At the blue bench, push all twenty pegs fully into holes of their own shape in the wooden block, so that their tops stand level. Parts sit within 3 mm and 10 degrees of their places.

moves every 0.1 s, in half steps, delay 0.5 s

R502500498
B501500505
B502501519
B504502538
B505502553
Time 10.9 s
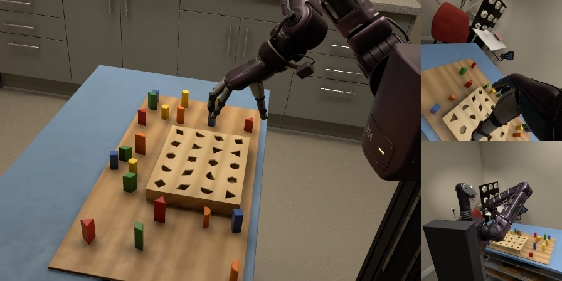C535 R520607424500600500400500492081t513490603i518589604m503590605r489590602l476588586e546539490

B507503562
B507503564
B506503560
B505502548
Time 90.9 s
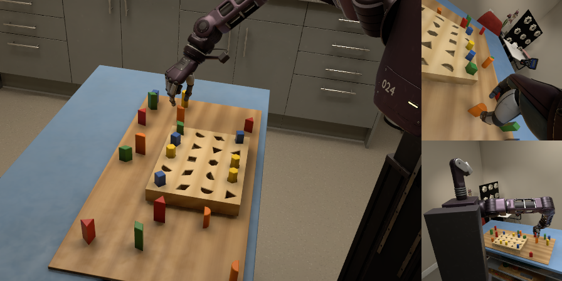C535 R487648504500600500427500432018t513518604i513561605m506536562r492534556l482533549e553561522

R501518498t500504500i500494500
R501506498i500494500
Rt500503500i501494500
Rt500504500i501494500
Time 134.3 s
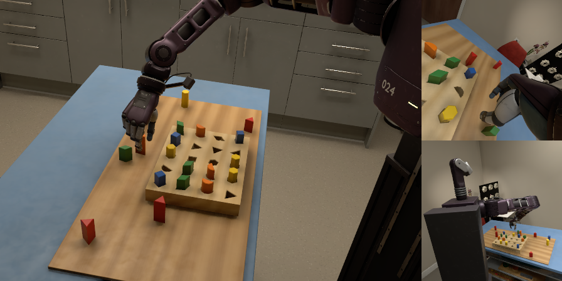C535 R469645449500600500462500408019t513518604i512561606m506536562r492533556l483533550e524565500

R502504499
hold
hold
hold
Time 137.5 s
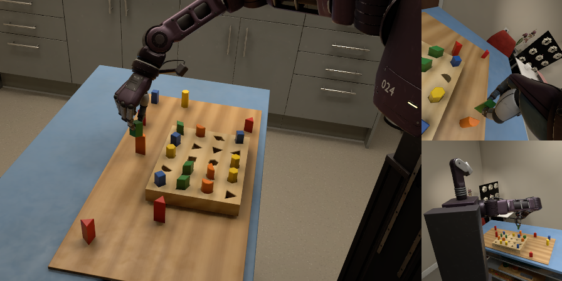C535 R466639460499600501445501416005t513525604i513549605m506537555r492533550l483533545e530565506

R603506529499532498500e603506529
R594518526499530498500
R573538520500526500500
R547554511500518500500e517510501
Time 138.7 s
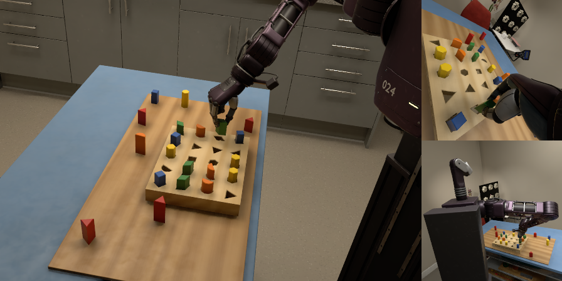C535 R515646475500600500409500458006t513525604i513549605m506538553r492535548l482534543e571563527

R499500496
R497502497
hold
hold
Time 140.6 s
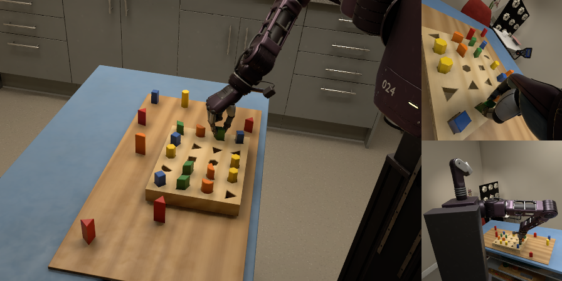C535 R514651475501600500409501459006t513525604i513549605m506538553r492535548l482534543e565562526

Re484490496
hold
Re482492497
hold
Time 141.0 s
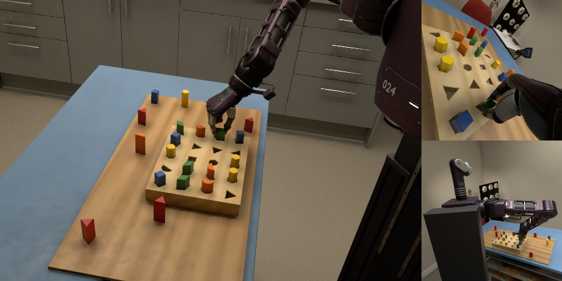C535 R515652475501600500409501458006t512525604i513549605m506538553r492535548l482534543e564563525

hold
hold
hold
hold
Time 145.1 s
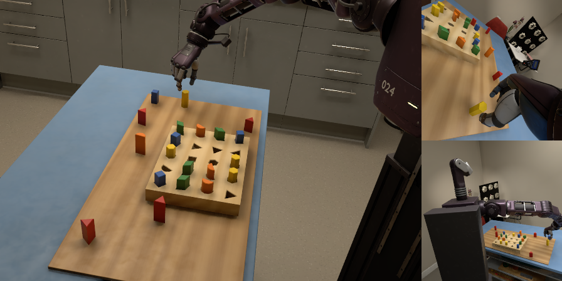C535 R490647527500600500436500423023t512514604i512564606m505536562r492533555l482533550e551567521

R501506498t500504500i500494500
Rt500504500i500493500
Rt500504500i501493500
Rt500504500
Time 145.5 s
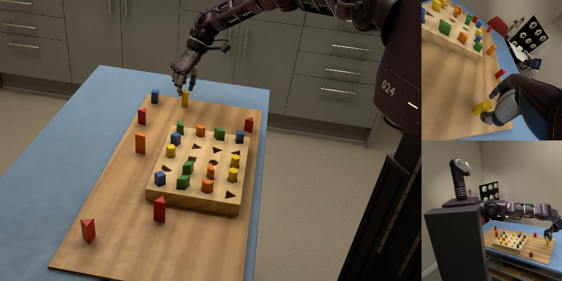C535 R490653527500600500436500423017t512518604i513559606m505536562r492533555l482533550e551572520

Rt501504499i501494498
R501496498t501509497i501490496m500500498r500501498l500500498
R501478498t501513496i502487495m500500497r500500497
R501456498500502500500i502489496l501500498
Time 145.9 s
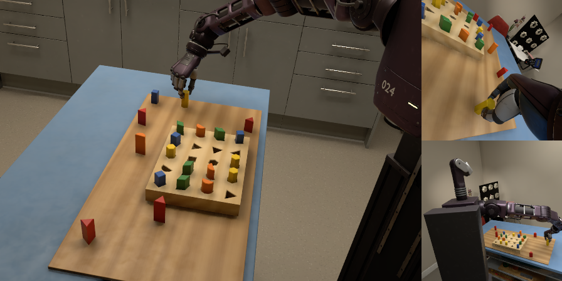C535 R490655527500600500436500423010t512522605i513553606m505536562r492533555l482533550e551575519

R505432488500504500500m500500497r500500498l501500498
R507418475500504500500r500500498
R515426445500504500500m500500497r500500498l500500498
R524446420500506500500
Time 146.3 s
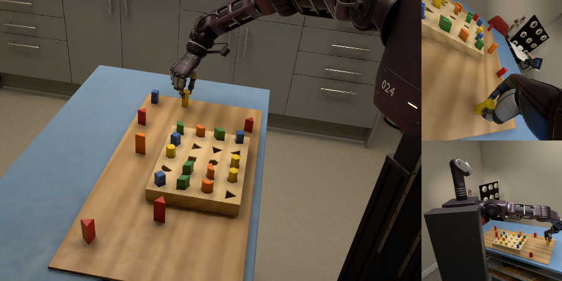C535 R490654527500600500436500423008t513523604i513550605m505537561r492534554l482533549e551574519

R529470401500508500500t502512497m500500497r500500498l500500498
R532486392498506499500
R533496388498506499500
R531500388498506501500m500501498r499501499l500501499
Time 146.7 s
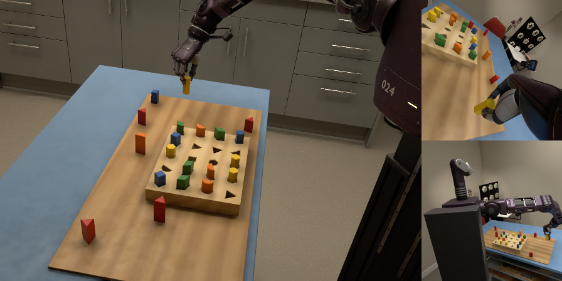C535 R490642525500600500434500425008t512523604i513550606m505537558r492534551l483533547e551558521

R530500384498506501500
R530500386500506500500
R531500388500506500500
R530500386500506500500r500501499l500501499
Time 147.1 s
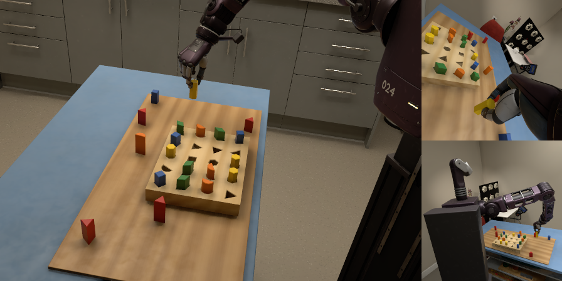C535 R496635503500600500430500428008t513523604i514550606m505537555r492533549l482533545e553540520

R529504389498506501500e471534494
R528510391498506501500
R522516414498506501500
R516520441e521608521
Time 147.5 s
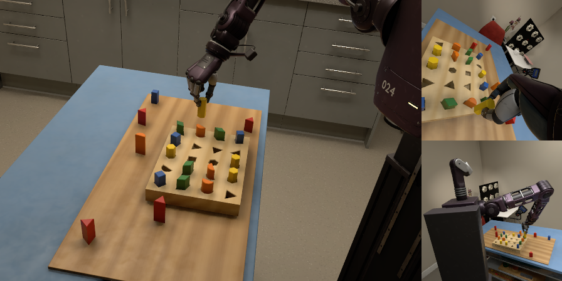C535 R503635480500600501427500432009t513523604i514550606m505538553r491534548l482534544e552538519

R509522460501504502500e565652528
R509526468500502500500e567648515
R509530483e544596499
R500524487
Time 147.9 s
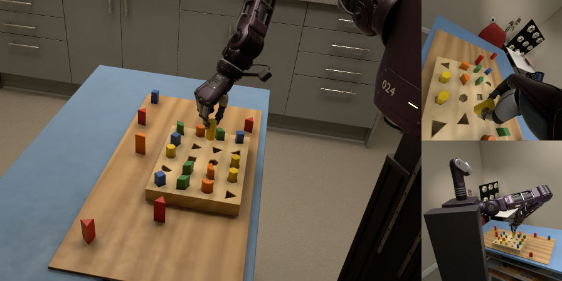C535 R509636457500600500424500435009t513523604i514550606m505538553r492535547l482535543e547545518

R498512494
hold
hold
hold
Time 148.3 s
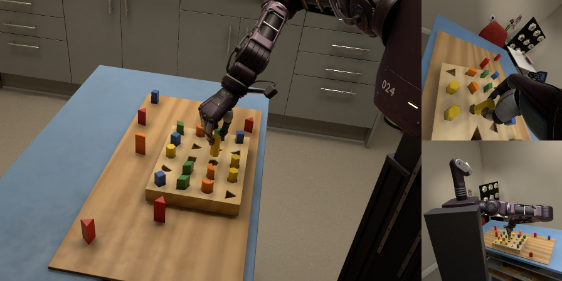C535 R511642450501600500422500437009t513523604i514550606m505538553r492535547l482535543e556572522

R499502496
R499504496
R499508496502500501500
R499510498
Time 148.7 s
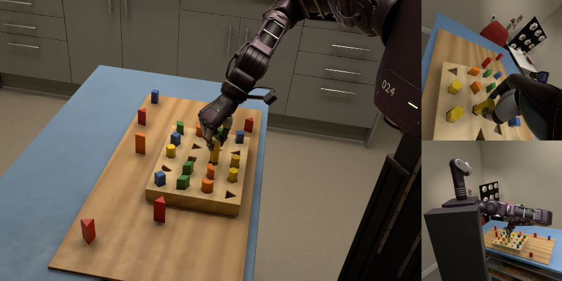C535 R511644449500600500422500437009t513523604i514550606m505538553r492535547l482535543e558579521

R499512498
R501512498
R501512498
R499512498
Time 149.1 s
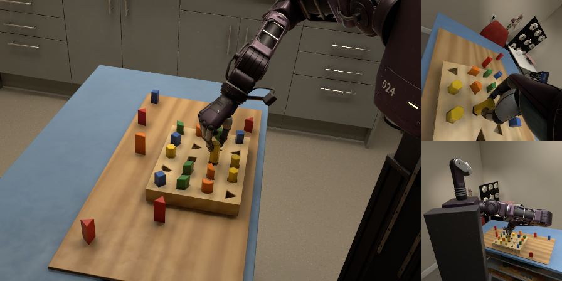C535 R511645449500600500422500437009t513523604i514550606m505538553r492535547l482535543e558579521

R499510498
R501510498
R501512498
R499512498
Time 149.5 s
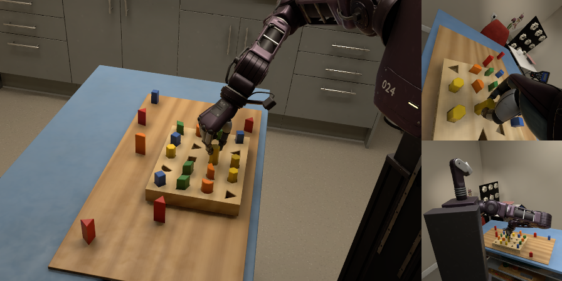C535 R511647449500600501422500437009t513523604i514550606m505538553r492535547l482535543e559582520

R499512498
R499510498
R501506498
hold
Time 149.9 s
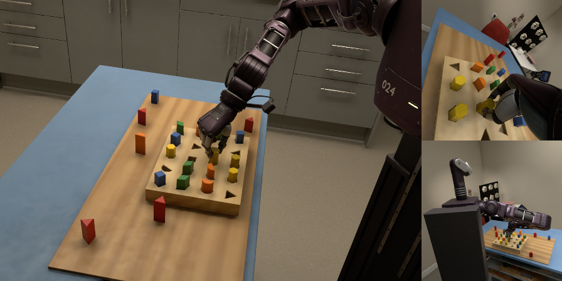C535 R511650449500600501422501437009t513523604i514550606m505538553r492535547l482535543e560584519

R501502498
hold
hold
Re512512498
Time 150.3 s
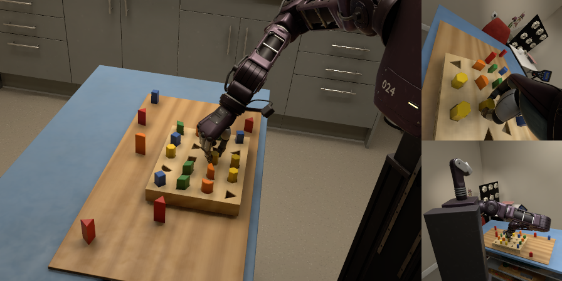C535 R511652449500600501422500437008t513523604i514550605m505538553r492535547l482535543e560586519

Re525528494
Re535540491
Rt502510497i501491497r500501499e536542489
R499500498t501504499i501497499r500501500
R499498498t500499500i500501500r500499500
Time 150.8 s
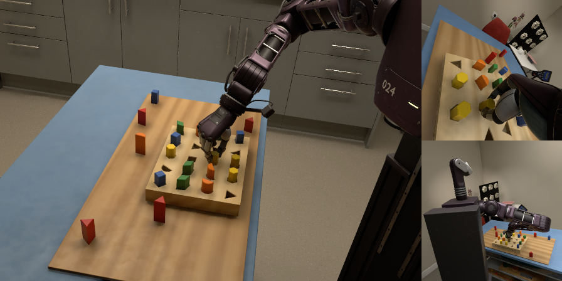C535 R511652449500600501423500437008t513523604i514550605m505538553r492535547l482535543e561587519

R499496498t500497500i500503500r500499500
Rt500495500i500504500
Rt500490500i500512499m500500503r500499503l500500502
R501502498t500494500i499510500m500499506l500498504
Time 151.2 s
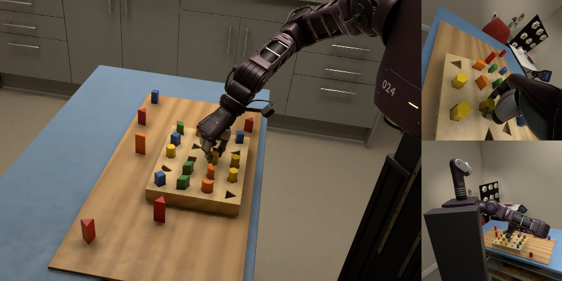C535 R511652449500600501423500437008t513523604i513551606m505538553r492535547l482535543e567594517

R501500498t500498500i499506500m500498506r500499506l500499502
R499494498500502500500m500499506l501499504
R495482506l501499503
R490470516500504500500r500500502
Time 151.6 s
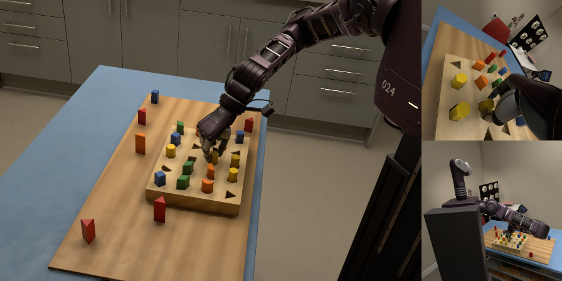C535 R511652449500600501422501437015t513519604i514555606m505538553r492535547l482535543e567594517

R477468540500512500500l500500501e500458521
R463474565500520500500l500500501e507454523
R454484583500526500500e512460519
R449490593500530500500m500500501
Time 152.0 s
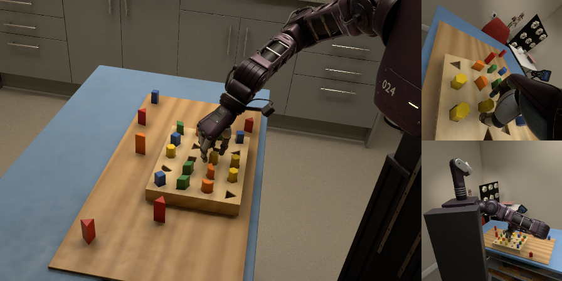C535 R511651449500600501422501438022t513515604i513563605m505536561r492533553l482534548e567594517

R447494595500534500500
R446496598502534499500r500500501
R446498598502534499500e506504500
R446498598501534502500
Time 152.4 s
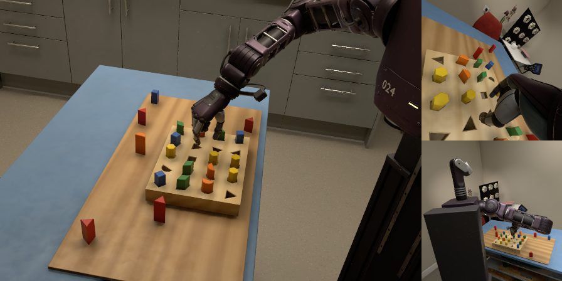C535 R505645460500600501416500446022t513515604i513563605m505536562r492533555l482533549e567587521

R445496596501534502500
R445496596502534499500
R446496598502534499500
R446498598502534501500
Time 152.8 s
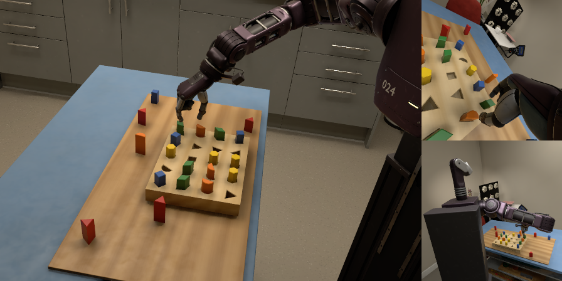C535 R494644480501600500406501467022t513515604i513563605m505536562r492533555l482533550e570582523

R446500598502534501500
R447504595500532500500
R453512585501528502500
R463524570502520501500
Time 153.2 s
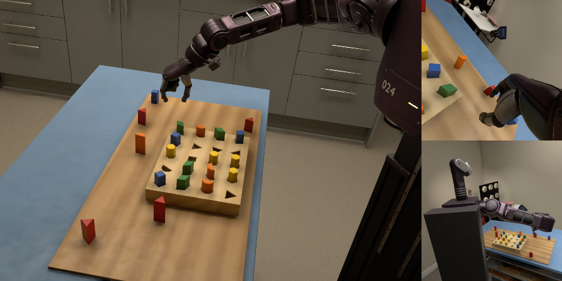C535 R483643501501600500400501491022t513515604i513563605m505536563r492533556l482533550e568582523

R477532540502512499500
R489532514
R498522501502502501500
hold
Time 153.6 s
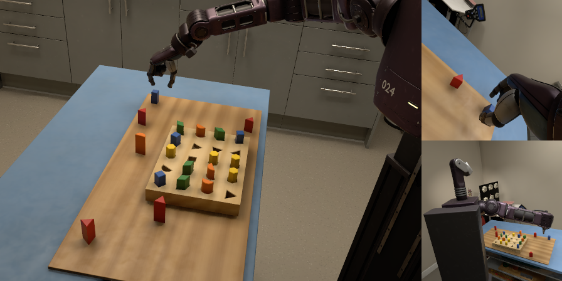C535 R471644521500600499401501514022t513515604i513563605m505536563r492533556l482533550e560580521

hold
hold
R501524498t500505500i500494500
R501544498500502500500
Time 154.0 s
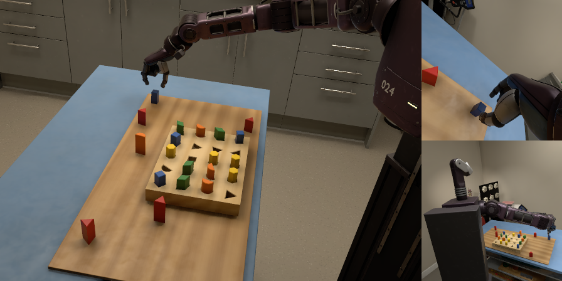C535 R467650529501600499402501522022t513515604i513563605m505536563r492533556l482533550e554586516

R501538496i500494500
R501520496t500504500i500494500
Ri500494500
Rt499504500i500494500
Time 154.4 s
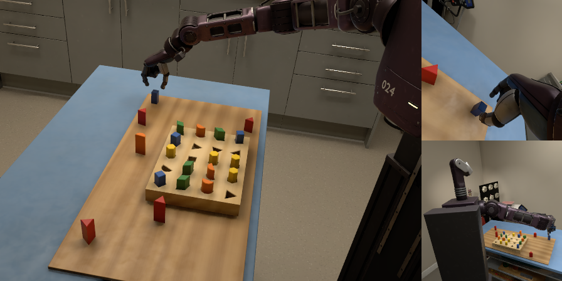C535 R467651529500600500402500522022t513515604i513563605m505536563r492533556l482533550e554587516

Rt500504500i501494500
Rt500504500i501494500
Rt500502499i500495498
R501496498t501507498i501492497m500500498r500501498l500500499
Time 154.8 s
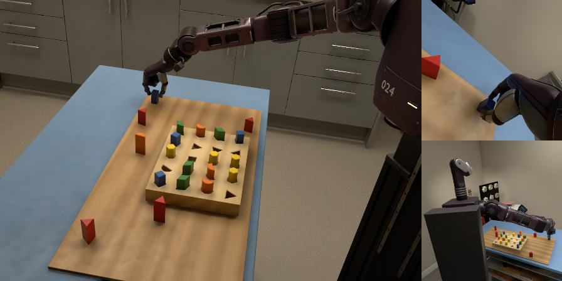C535 R467658529500600499403500523012t513521604i513555606m505536563r492533556l482533550e552592513

R501480498t501512496i502488495m500500497r500500497l500500498
R503460497t501513496i502489496l501500498
R507436494t501513497i502489496m500500497r500500498l501500498
R510424484r500500498l501500498
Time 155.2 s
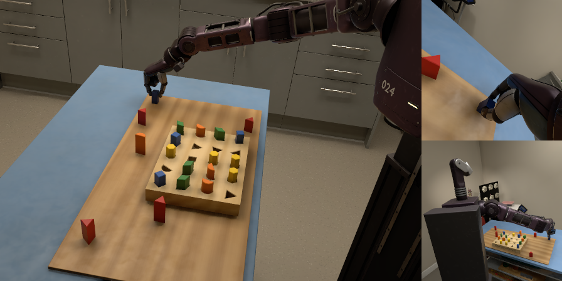C535 R467658529500600500403500523008t513523605i513551606m505536563r492533556l482533550e552592513

R517430459500498500500m500500497r500500498l500500498
R525444432r500500498l500500498
R534466412499496498500
R539482402i502488496m500500497r500500498l500500498
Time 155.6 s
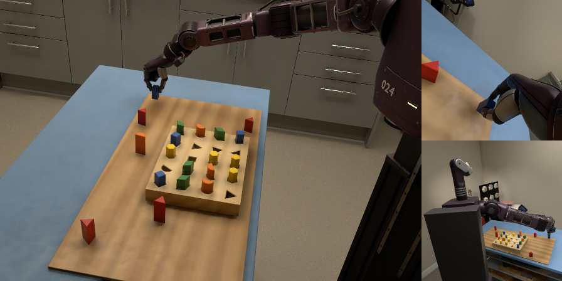C535 R467654529500600500403500523007t513524604i513549605m505536560r492533553l482533548e553589515

R543492399
R541498400500498500500
R540500398m500501498r500501499l500501499
R540500396e496514493
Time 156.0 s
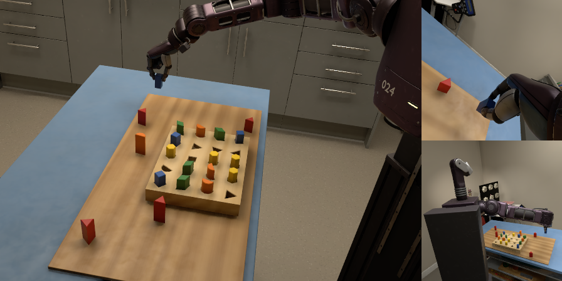C535 R471639519500600500402499522007t513524604i513550605m505537557r492533551l482533545e558577521

R540500398498498499500
R540500398
R540502398499496498500t502512497r499501499l500501500
R538502399e468526478
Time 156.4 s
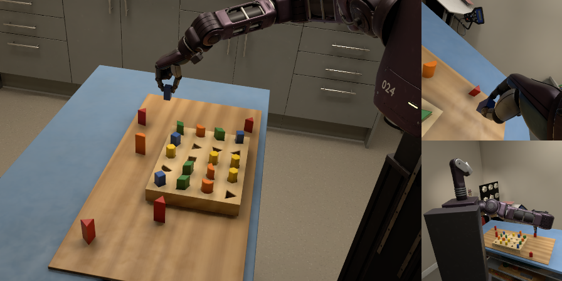C535 R480638499500600501402500520007t513524604i514550606m505537554r492533549l482533544e563580522

R540506398e459522475
R538510403498498501500e452514473
R530520420e447496476
R523528439e441478478
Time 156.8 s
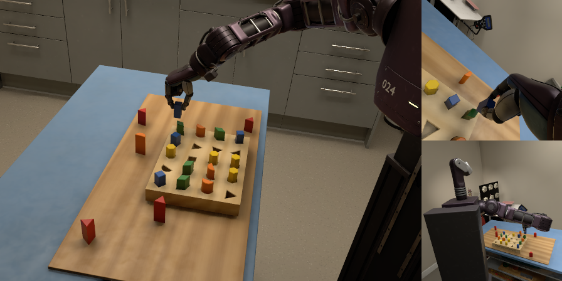C535 R488638478500600500402500519007t513524604i514550606m505538553r492534548l482534543e562585520

R516532462499498498500e452474485
R509534483e474486491
R507526496
R504512499
